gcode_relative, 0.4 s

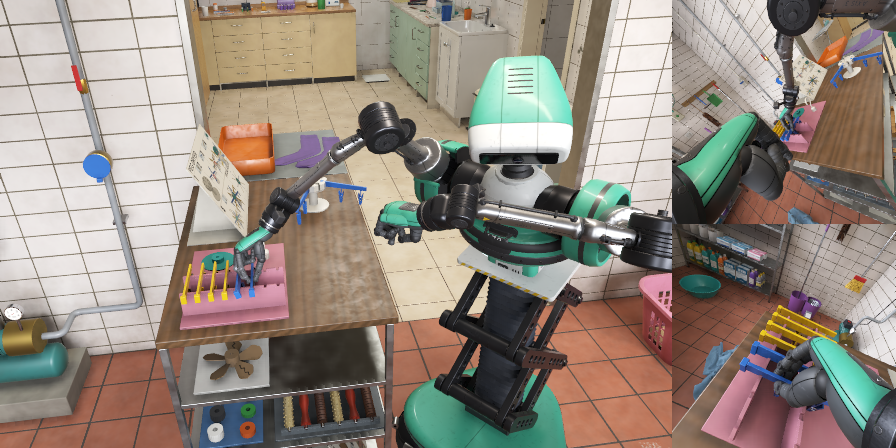R 549 -469 84, 21 25 -94, 77 -64 0, 2, tips 15 39 124, 24 55 125, 6 55 124, -10 40 61, -21 40 55. L 453 -79 305, 0 -36 -93, -2 93 -36, 0, tips 21 -44 80, 17 -48 124, 6 -44 74, -10 -40 66, -22 -39 60. Base. Camera 1230 525 907, -62 -61 -49, -69 72 -4

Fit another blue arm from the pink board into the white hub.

T1 G91 G1 X-0.4 Y0.2 Z9.9 A0.0 B0.0 C0.0 S0.0
T1 M100 (ring) 0.2 0.9 -4.0
T1 M100 (little) -0.8 0.4 -2.0
